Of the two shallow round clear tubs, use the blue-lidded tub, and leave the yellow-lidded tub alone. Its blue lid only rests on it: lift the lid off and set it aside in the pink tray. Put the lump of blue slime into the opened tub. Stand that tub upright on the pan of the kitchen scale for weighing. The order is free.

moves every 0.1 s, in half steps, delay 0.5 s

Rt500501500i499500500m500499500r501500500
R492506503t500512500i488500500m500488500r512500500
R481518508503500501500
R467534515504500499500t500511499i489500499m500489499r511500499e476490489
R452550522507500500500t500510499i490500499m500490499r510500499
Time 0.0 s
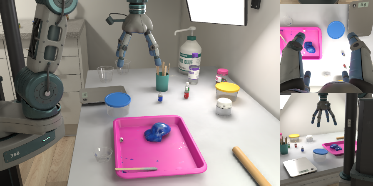C524 R499572499500600500564500577160t500407658i593500658m500593658r407500658e442515455

R442562529510500501500t500503501i495500501m500495501r505500501
R441570527510500501500t500514501i480500502m500480502r520500502
R447578525510500501500t500505501i494500501m500494501r506500501
R454584525510500501500t500514500i480500500m500480500r520500500
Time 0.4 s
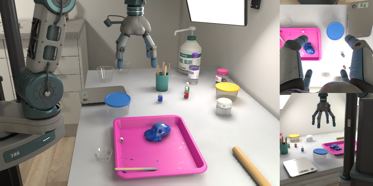C524 R495576500500600501564499577143t500419658i581500658m500582658r418500658e439514453

R469578518508500502500t500495499i506500498m500506498r494500498
R484566513
R494542506t500492499
R497518502
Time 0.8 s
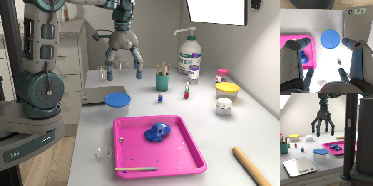C524 R483591507500600508564494577117t500431658i567500659m500567659r433500659e434513450

hold
hold
R500502500i501500500
R501514502
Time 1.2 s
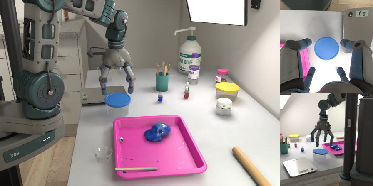C524 R478605510499599511564492577125t500427658i571500658m500571658r429500658e435513452

R502530503
R502544506
R500552507
R499546506
R499534503
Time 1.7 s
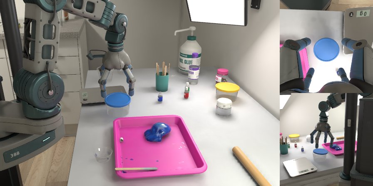C524 R478606510500599511564492577127t500426657i573500657m500573657r427500657e435513452

R500516500
R500504500
R500500500
hold
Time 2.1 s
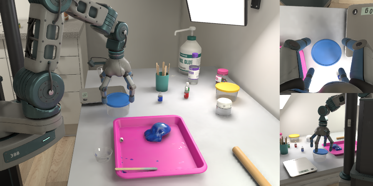C524 R478616511499599511564492577127t500426657i573500657m500573657r427500657e439515457

Rt500505500i495500500m500494500r506500500
hold
Rt500505500i495500500
Rt500505500i495500500m500494500r506500500
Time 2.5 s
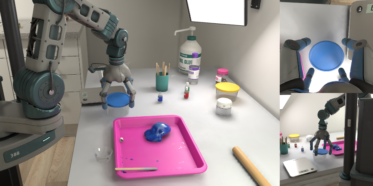C524 R479619511500599511564492577127t500426657i573500657m500573657r427500657e440515458

Rt500505500i495500500m500494500r506500500
Rt500505500i495500500m500494500r506500500
Rt500505500i495500500m500495500r505500500
Rt500501500i495500500m500499500r505500500
Rt500503500m500495500
Rt500506500i491500500m500490500r509500500
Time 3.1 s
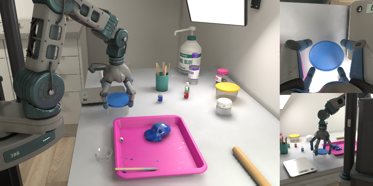C524 R479619511500599511564492577113t500433657i567500657m500566657r434500657e440515458

Rt500510500i486500500m500485500r514500500
Rm500486499r514500499
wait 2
R499482498i486500499
R500464493
R506446477
R513442455
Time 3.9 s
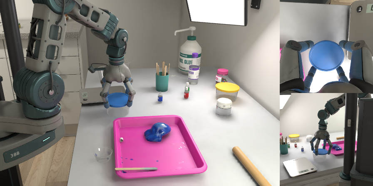C524 R479619511500599511564492577105t500437657i564500657m500561657r439500657e440515458

R522460428498500501500
R529486406496500501500
R532502397493500500500
R531504395493500500500
R531502395493500500500
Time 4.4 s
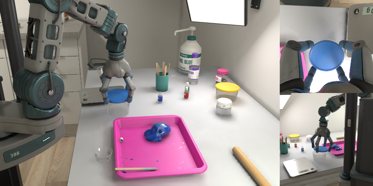C524 R479611508500599511563491577105t500437657i563500657m500561657r439500657e436514451

R533504394
R532504397494500499500
R532504397493500500500
R532502397493500500500
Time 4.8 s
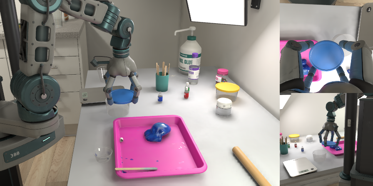C524 R486608488500600508563494577105t500437657i563500657m500561657r439500657e433513442

R532504397493502500500
R532512397494502499500
R531526405
R524554424497500499500
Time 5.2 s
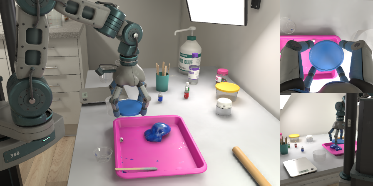C524 R493608465500600505563496577105t500437657i563500657m500561657r439500657e434513435

R515578450
R507582478
R501572494
R498550501
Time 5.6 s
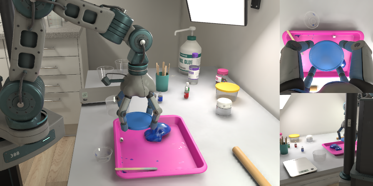C524 R500610443500600501563499577105t500437657i563500657m500561657r439500657e437515429

R499530503
hold
hold
R500500500
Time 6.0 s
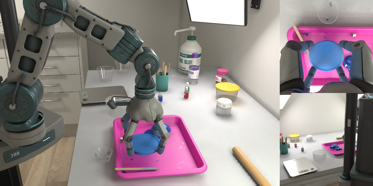C524 R503626434499600500563500577105t500437657i563500657m500561657r439500657e447519427

hold
Rt500506500i490500500m501490500r510500500
Rt500502500i497500500m500497500r503500500
Rt500499500i501500500m500501500r499500500
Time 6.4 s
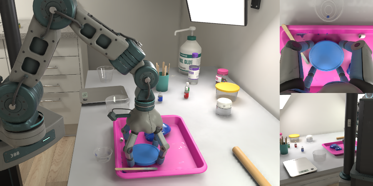C524 R503631434500600500563500577105t500437657i563500657m500561657r439500657e449520428

Rt500497500i503500500m500503500r497500500
Rt500495500i505500500m500505500r495500500
Rt500491500i509500500m500510500r489500500
Rt500494500i506500500m500508500r492500500
Rt500497500i503500500m500505500
R500498500
R500484500
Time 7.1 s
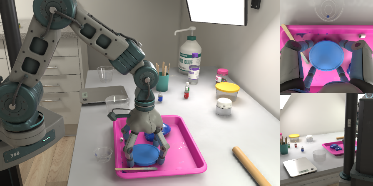C524 R503632434500600500563500577111t500434657i566500657m500564658r436500658e449520428

R500466500
R500446500
R502432506500502500500
R513438530500504500500
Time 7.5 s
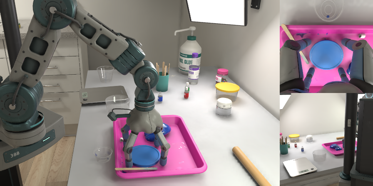C524 R503631434500600500563500577124t500428658i572500658m500571658r429500658e449520428

R524454558500506500500
R535480578500508500500
R538498586500508500500
R538506586500508500500
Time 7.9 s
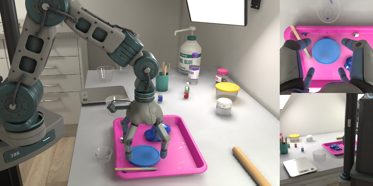C524 R504621435500600500564500577124t500428658i572500658m500572658r428500658e443517427

R535506582500506500500
R529504569500504500500
R523502552500504500500
R512502528
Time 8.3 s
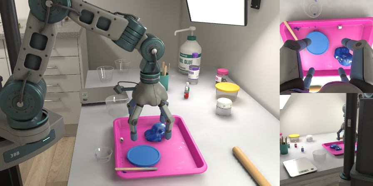C524 R510615450500600500568500573124t500428658i572500658m500572658r428500658e447518435

hold
R500500500502500499500
hold
hold
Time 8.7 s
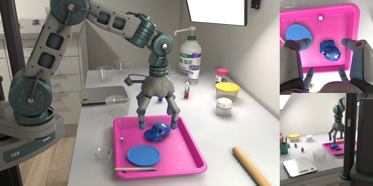C524 R516616465500600499571501570124t500428658i572500658m500572658r428500658e454521444

R499514498t500497500i503500500m500504500r496500500
R499528498
R501544497t500497500i503500500
R502552499
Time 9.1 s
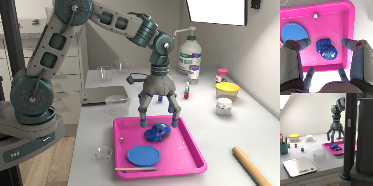C524 R517616466500600500571500570124t500428658i572500658m500572658r428500658e454521445

R500548500
R498538501
R500520500
hold
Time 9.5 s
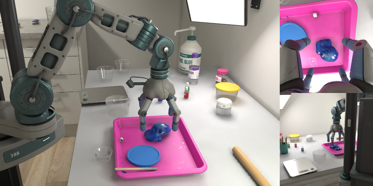C524 R517622466500600500571500570130t500425658i574500658m500575658r425500658e456522445

hold
hold
Rt500506500i495500500m500495500r505500500
Rt500512500i488500500m500489500r511500500
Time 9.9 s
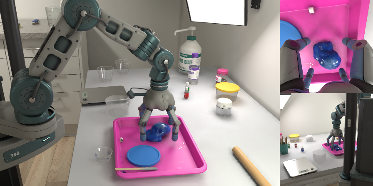C524 R517630466500600500571500570131t500425658i575500658m500575658r425500658e460525446

Rt500512500m500489500r511500500
Rt500512500i489500500m500489500r511500500
Rt500512500i489500500m500489500r511500500
Rt500512500i488500500m500489500r512500500
Rt500512500i488500500m500488500r512500500
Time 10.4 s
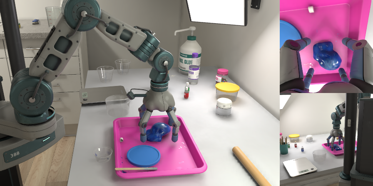C524 R517630466500600500571500570122t500430658i571500658m500571658r429500658e460525446

Rt500512500i488500500m500488500r512500500
Rt500512500i488500500m500488500r512500500
Rt500513500i488500500m500488500r512500500
Rt500506499i488500499m500487499r513500499
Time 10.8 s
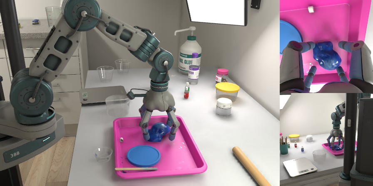C524 R517630466500600500571500570095t500446658i557500658m500560658r442500658e460524446

Rt500501499i494500500m500500499r506500500
Ri494500500r506500500
Rt500509498i492500498m500489498r507500498
Rt500516496i484500494m500477495r516500494
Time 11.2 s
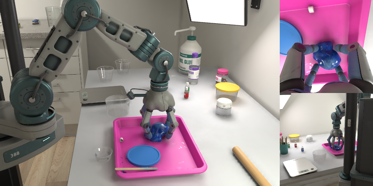C524 R517630466500600500571500570075t500458658i543500658m500552658r456500658e460524446

Rt500520494i477500490m500470492r522500490
Rt500516495m500474493r520500492
Rt500513496i483500494m500479494r516500494
R500500500t500511497i486500495m500482495r513500496
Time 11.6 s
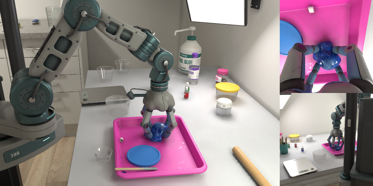C524 R517630466500600500571500570075t500458657i537500658m500552658r463500658e460525446

Ri488500496m500485495
Rt500507499i492500498m500489497r507500498
Rt500504500i496500500m500494499r503500500
Rt500502500i499500501m500497500r500500501
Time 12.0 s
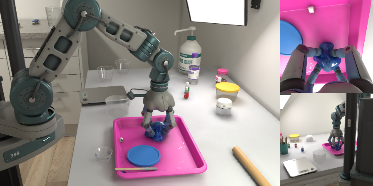C524 R517630466500600500571500570045t500471655i525500653m500535655r476500653e460525446

Rt500502500i499500500m500498500r499500501
Rt500502500i499500500m500498500r499500501
Rt500501500i500500501m500498500r499500501
R500500500i501500501m500499500r499500501
R500486500
R500470500t500501500m500499499r499500500
R498446501
R497424502i500500499
R488414515
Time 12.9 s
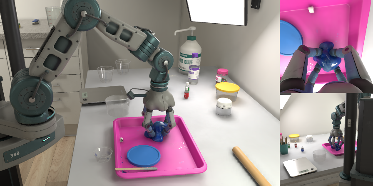C524 R517630466500600500571500570049t500470657i528500657m500538658r472500656e460524446

R475418531m500498500
R457442555
R444468571i500500501
R439488579
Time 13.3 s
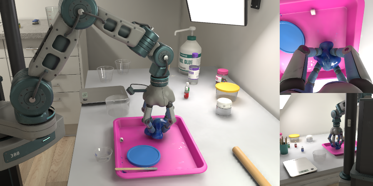C524 R517621466500600500571500570051t500470657i529500657m500540657r471500657e455521445

R438496580
R438498580i499500500
R438498580
R438500580
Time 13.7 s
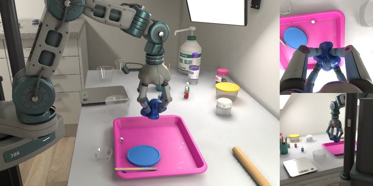C524 R510607474501600500571499570052t500470657i530500657m500540658r471500657e446517447

R437500578
R440500576
R445504570
R461518550
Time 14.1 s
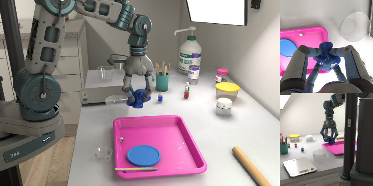C524 R496606491501600500571500570051t500470657i530500658m500540658r471500657e440515453

R477528530
R491520511
hold
hold
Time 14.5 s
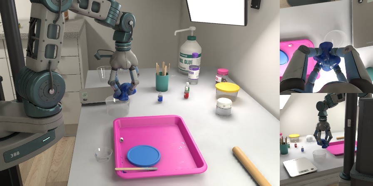C524 R483606508501600500571500570051t500470657i530500658m500540658r470500657e437514459

hold
R500510500
R499522498
R501528497
